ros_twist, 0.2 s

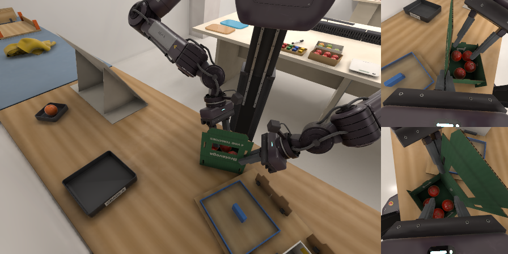R 397 -74 897, 33 33 -89, 87 -47 14, 47. L 446 5 886, 4 -71 -71, -100 -6 0, 1. Base. Camera 848 -42 1373, -69 -22 -69, -32 95 2

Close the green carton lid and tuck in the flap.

right_twist: {linear: {x: 0.012, y: 0.016, z: 0.106}, angular: {x: 0.22, y: -0.11, z: -0.77}}
right_gripper: {position: 0.047}
left_twist: {linear: {x: 0.000, y: 0.000, z: 0.000}, angular: {x: 0.00, y: 0.00, z: 0.00}}
left_gripper: {position: 0.004}
cmd_vel: {linear: {x: 0.000, y: 0.000}, angular: {z: 0.00}}
